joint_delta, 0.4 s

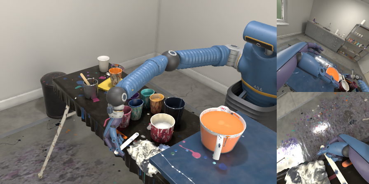R joints 127 11 -104 34 -60 66 -94, 1142 -37 0, -1 82 -57, 52 -48 -70, 0, tips 18 45 142, 15 50 141, 6 33 74, -9 32 64. L joints 118 48 -13 104 65 -106 97, 686 412 513, 57 -72 -40, -77 -63 5, 116, tips 15 27 139, 23 -111 142, 6 -111 142, -11 -111 137. Torso joints 33. Camera 1629 625 809, -55 -65 -53, -78 63 3

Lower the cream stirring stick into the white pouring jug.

R501500500501500500500500t500528493i506471486m501500494r500502495
